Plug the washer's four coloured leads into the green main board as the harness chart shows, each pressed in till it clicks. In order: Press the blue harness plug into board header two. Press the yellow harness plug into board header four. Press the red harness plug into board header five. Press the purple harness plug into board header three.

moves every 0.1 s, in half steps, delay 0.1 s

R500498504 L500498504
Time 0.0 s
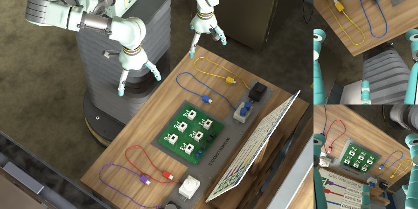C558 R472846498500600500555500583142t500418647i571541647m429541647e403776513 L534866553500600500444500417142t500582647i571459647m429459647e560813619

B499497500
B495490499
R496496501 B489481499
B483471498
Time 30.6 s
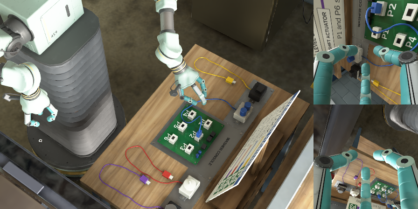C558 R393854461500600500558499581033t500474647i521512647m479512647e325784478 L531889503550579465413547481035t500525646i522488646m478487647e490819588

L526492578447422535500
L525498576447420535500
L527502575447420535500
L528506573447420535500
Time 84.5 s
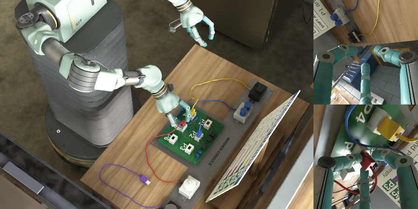C558 R514912489551578464564438455026t500484643i521511647m479510646e430826486 L537876562550578463435562545035t500526647i522487647m479487647e516803649

R486468503t500490503i500501500m498506500
R481438501t500500499m499503500
R471420498502504499500t500504499
R463414488512520491500
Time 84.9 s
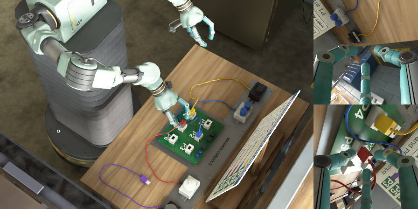C558 R512906490551578464564438455039t500472647i522513647m477516647e428823485 L537876562550578463435562545035t500526647i522487647m479487647e516803649

R456416480523538482500m500499500
R454428470535556474500m501498500
R455440466543568468500m502497500
R457452461547574465500
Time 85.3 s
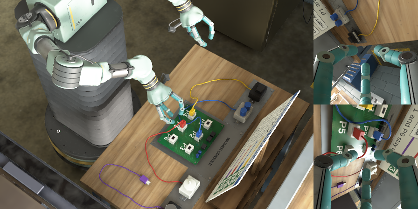C558 R505893486551578464545440434036t500475647i522513647m477515647e419815482 L537875562550578463436562545035t500526647i522487647m479487647e516803649

R457460461548578464500
R459468460548578462500
R459472460550578462500
R461478459550578462500
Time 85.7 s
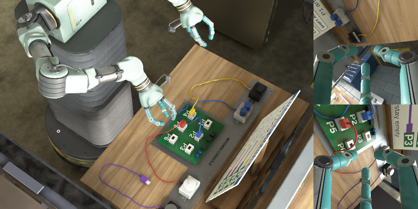C558 R498886480551578463498458409035t500475647i522513647m478513647e408818475 L537876562550578463435562545035t500526647i522487647m479487647e516803649

R462480457550578462500
R464484456550580462500
R464486456551580461500
R465488458551580459500
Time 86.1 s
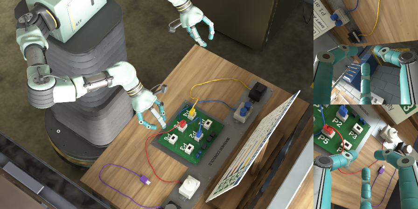C558 R492884472551577462450491414035t500475647i522513647m478513647e398824470 L537875562550578463436562545035t500526647i522487647m479487647e516803649

R462490457551578459500
R464492456549578460500
R463494454550578462500e458536486
R463496454550578462500e462532489
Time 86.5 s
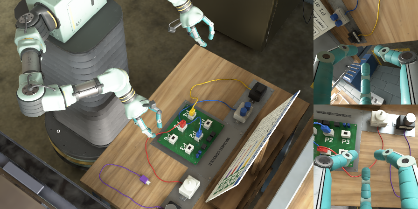C558 R486882464552577462419528448035t500475647i522513647m478513647e389831466 L537875562550578463436562545035t500526647i522487647m479487647e516803649

R463498454550576462500
R462498452547574460500
R461502449545572461500
R460504447544568464500
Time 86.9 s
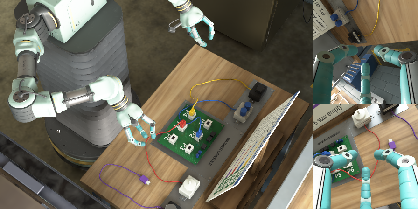C558 R480882456552576461417555498035t500475647i522513647m478513647e382836464 L537875562550578463436562545035t500526647i522487647m479487647e516803649

R459506445541562467500
R461508444532552473500
R462510446524540480500
R467514453515524488500
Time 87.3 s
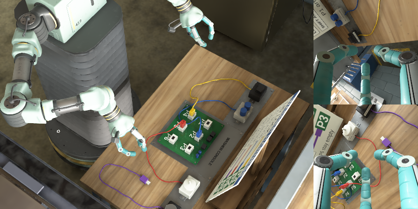C558 R474884446552576460435565539035t500475647i522513647m478513647e374842463 L537875562550578463436562545035t500526647i522487647m479487647e516803649

R473514463
R482512477
hold
hold
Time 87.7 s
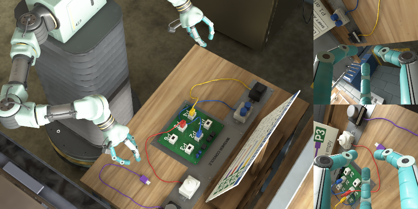C558 R470887440552576460440565547035t500475647i522513647m478513647e369845463 L537875562550578463436562545035t500526647i522487647m479487647e516803649

hold
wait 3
R500496506
hold
hold
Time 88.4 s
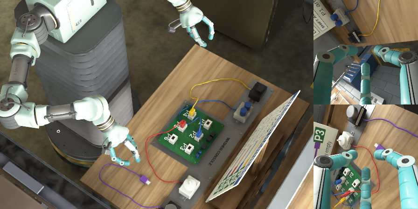C558 R469887440551576460440565546035t500475647i522513647m478513647e368845463 L537875562550578463436562545035t500526647i522487647m479487647e516803649

hold
hold
R499498503
R501504502e506494500 Le501502497
R503518503e511490500
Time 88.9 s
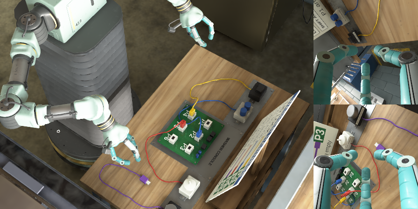C558 R470887440552576460440565546035t500475647i522513647m478513647e368845463 L537875562550578463436562545035t500526647i522487647m479487647e516803649

R507534502497500499500e511488500
R510550503e517492500
R508564503497502499500e517492500
R503570503e522488500
